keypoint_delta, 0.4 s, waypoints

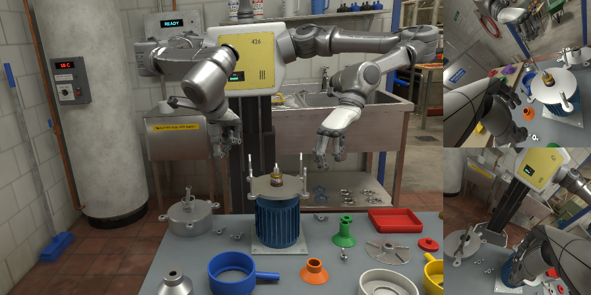R -16 299 807, -1 100 0, 43 0 90, 1, tips 18 39 122, 19 64 123, 7 48 71, -11 45 62. L 267 335 813, 1 100 0, 77 0 64, 47, tips 13 -19 134, 25 -83 136, 7 -82 135, -11 -44 71. Base. Camera 602, -2 32 95, 100 7 0

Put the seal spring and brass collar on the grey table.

R499500500504500504500500496t499504499i500497499m500501499r500501499 L412456527502501502496500496t500500500i500500500m500501499r500500500 B500500500
